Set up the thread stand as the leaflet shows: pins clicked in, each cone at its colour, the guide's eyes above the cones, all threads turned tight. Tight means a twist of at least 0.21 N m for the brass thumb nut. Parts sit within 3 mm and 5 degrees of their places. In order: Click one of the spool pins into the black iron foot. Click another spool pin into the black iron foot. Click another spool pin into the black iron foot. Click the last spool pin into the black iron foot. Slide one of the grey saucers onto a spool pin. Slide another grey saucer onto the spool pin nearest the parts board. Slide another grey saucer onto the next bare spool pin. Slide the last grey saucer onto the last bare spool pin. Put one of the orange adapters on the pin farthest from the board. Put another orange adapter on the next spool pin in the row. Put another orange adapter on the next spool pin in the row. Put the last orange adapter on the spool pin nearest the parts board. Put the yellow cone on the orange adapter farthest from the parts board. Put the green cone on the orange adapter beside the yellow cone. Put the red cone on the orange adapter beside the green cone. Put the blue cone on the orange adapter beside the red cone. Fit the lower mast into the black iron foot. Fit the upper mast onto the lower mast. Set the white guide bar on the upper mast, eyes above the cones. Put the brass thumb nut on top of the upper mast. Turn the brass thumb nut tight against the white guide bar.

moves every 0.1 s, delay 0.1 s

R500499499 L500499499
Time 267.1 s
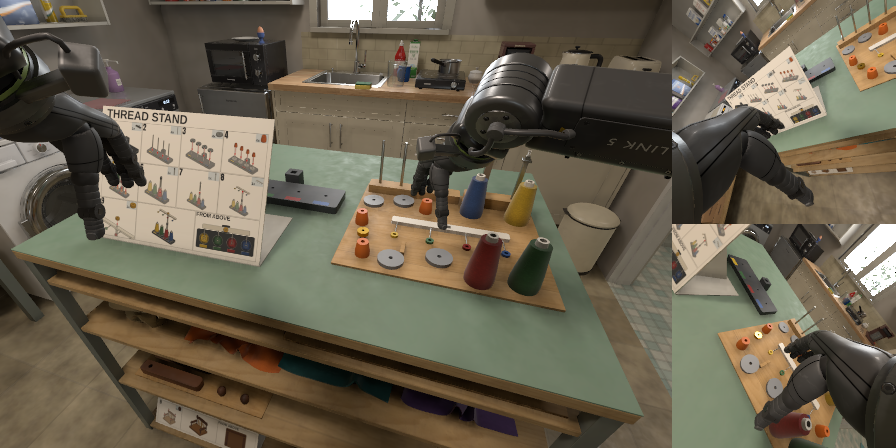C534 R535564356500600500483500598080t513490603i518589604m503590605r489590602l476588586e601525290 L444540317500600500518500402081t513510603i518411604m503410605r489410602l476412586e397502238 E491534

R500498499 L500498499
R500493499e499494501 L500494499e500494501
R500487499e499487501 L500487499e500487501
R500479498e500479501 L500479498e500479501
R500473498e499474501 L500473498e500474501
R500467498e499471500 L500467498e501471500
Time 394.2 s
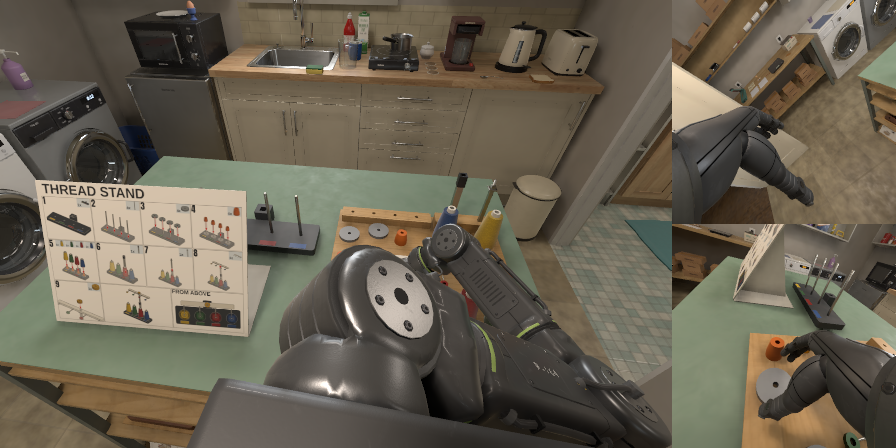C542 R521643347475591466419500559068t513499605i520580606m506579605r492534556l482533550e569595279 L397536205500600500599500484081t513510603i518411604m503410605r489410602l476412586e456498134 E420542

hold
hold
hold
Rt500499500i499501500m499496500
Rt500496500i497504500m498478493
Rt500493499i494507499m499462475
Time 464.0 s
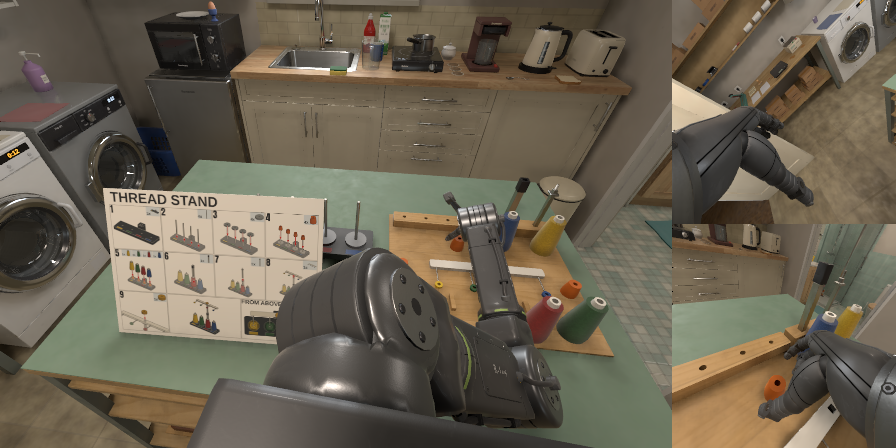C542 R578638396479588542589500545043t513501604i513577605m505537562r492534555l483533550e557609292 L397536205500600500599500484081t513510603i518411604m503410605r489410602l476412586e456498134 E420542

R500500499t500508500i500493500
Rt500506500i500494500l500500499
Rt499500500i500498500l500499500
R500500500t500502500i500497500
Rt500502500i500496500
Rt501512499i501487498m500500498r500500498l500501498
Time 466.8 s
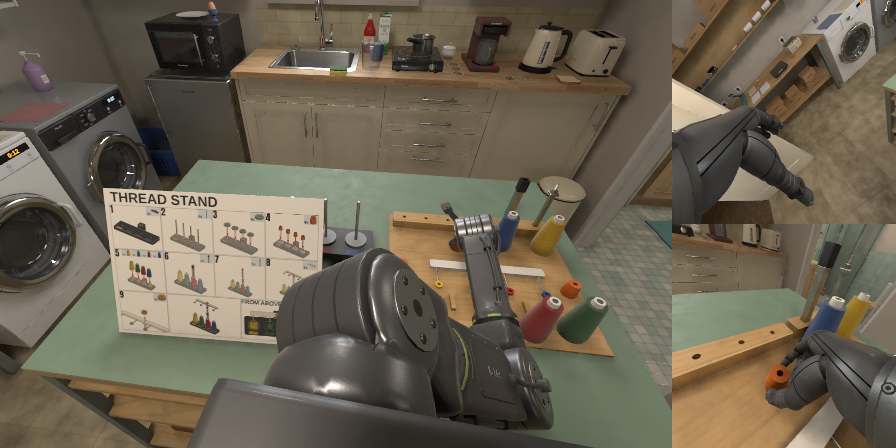C542 R578645396479588542589500545020t513517604i513562605m505537562r492534556l482533550e555611291 L397536205500600500599500484081t513510603i518411604m503410605r489410602l476412586e456498134 E420542

Rt500501500i500498500
Rt500504499i501495499r500500499
Rt500510498i501489497m500500498r500500498l500500498
Rt501515497i502485496m500500497r500500497
Rl501500498
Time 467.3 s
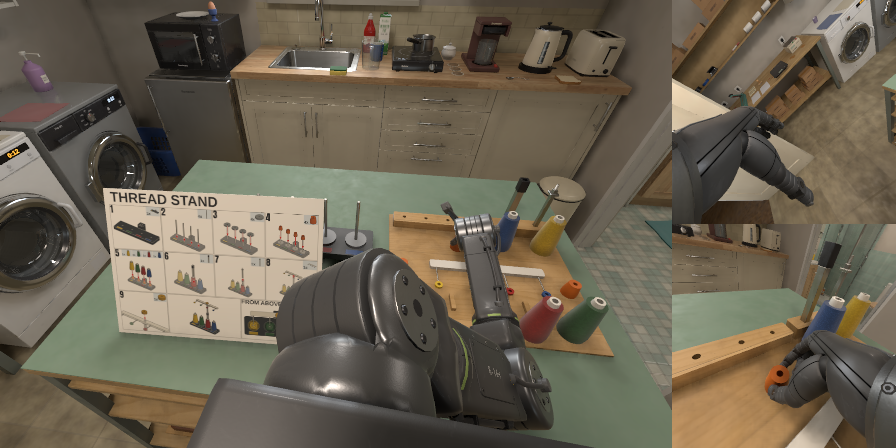C542 R578645396479588542589500545013t513521604i513557605m505537561r492534554l482533549e555611291 L397536205500600500599500484081t513510603i518411604m503410605r489410602l476412586e456498134 E420542

R500498500m500500497r500500498l501500498
R499495500t501513496i501486496r500500498
R496490500500497500500i501487497m500500497r500500498l500500498
R491483501500494500500t501511497i501488497r500500498l500500498
R485475502500489500500t501510498i502490498m500500497r500500498
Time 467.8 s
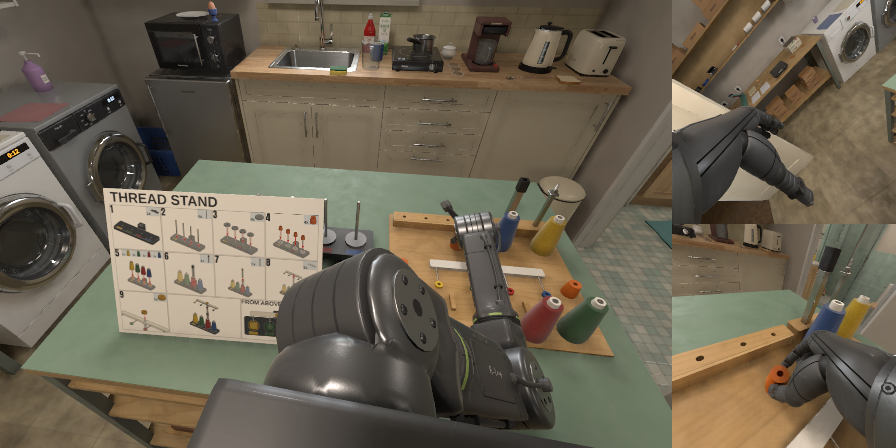C542 R577643396478588542589500546012t513522604i512557605m506537557r492533551l482533546e555610291 L397536205500600500599500484081t513510603i518411604m503410605r489410602l476412586e456498134 E420542

R477469504500484500500t501507499i501492498r500500498l500500498e517484498
R472465504500480500500t501505499i501494498m500500498r500501498l500501498
R468464505500478500500t501504499i501495499l500501499
R466463505500476501500t501503499i501497499m500500501r499502500l500501500e513483505
R465463506500476501500t501505499i501495499m500500502r499501501l500500501e507489509
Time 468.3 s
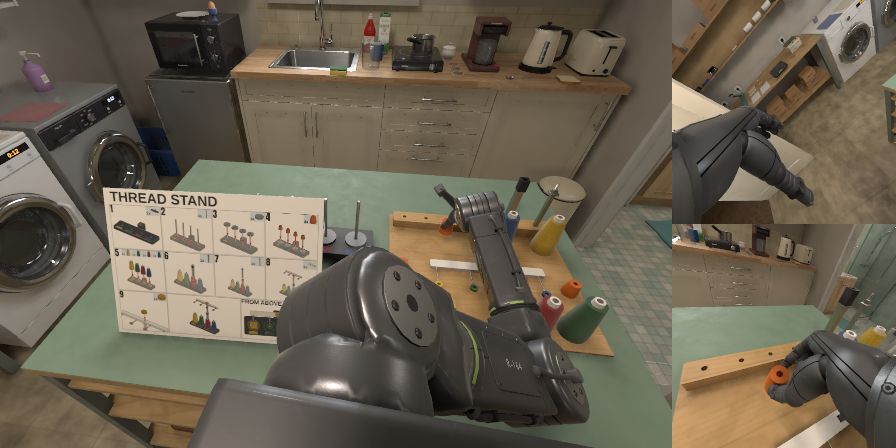C542 R566630397469588535575499566013t513521604i513557605m506537554r492534548l482534544e561604291 L397536205500600500599500484081t513510603i518411604m503410605r489410602l476412586e456498134 E420542

R466463506500476501500t501509498i501491498m500500501e506489512
R466462506500476500500t501513497i501488497m500501499r500501499
R466463506500475500500t501514496i501487496l500501499
R465462506500475501500m500501498r500501498
R464466506500476501500t501512497i502488497
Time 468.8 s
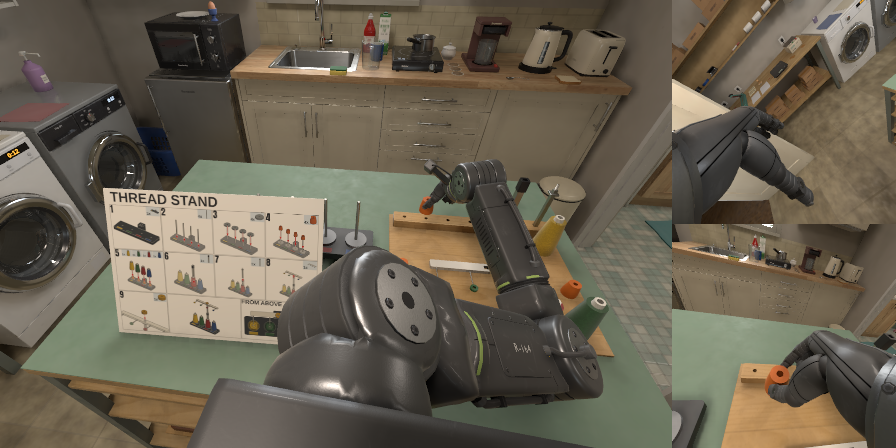C542 R552615399459589522547500588012t513522604i512556605m506538554r491536548l482535544e565598296 L397536205500600500599500484081t513510603i518411604m503410605r489410602l476412586e456498134 E420542

R462470507500476501500t501511498i502489498l500500499
R459477508500476500500t501510498i502490498
R456485508500476500500t501509498i501491498
R453492508500476501500t501506499i501493498
R451496508500476501500t500504499i500495499m500499501r500500501l501500501
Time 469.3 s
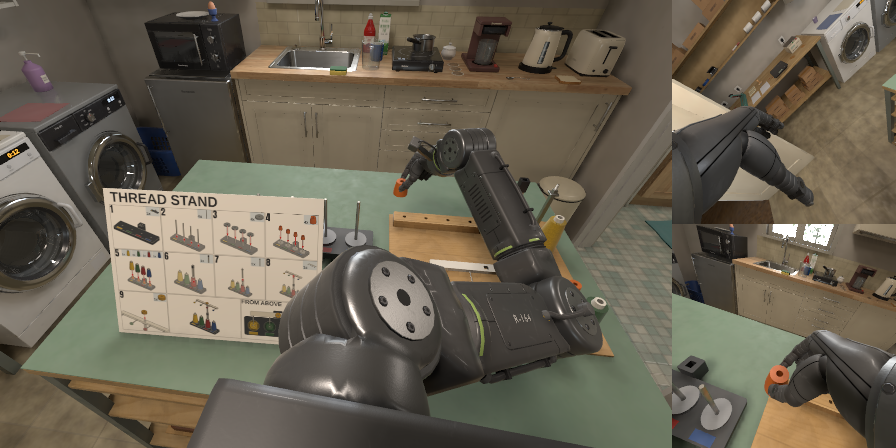C542 R534604402454589506514500599012t513522604i513556606m506538553r491536547l481535543e566591305 L397536205500600500599500484081t513510603i518411604m503410605r489410602l476412586e456498134 E420542

R451498508500476501500t500503499i500496499m500499502r500499502l501499502
R450499508500476500500t500503499i500497499m500499503r500499503l501499503
R450499508501477500500t501502500i501498500m500499504r500499503
R450499508501477500500m500500504r500499503l500499502
R450498508500477501500t501506499i501494499
